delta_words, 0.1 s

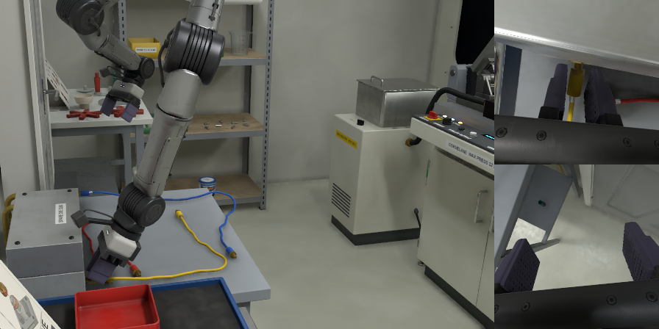R -403 471 1851, -38 81 -45, -77 -1 64, 94. L -293 619 1100, -53 83 -17, -31 0 95, 22. Base. Camera 666, 1 32 95, 100 -3 0

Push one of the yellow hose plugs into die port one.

R right 0 L right 3 down 1 tipnear 1 cw 1 tipleft 4 B500500500
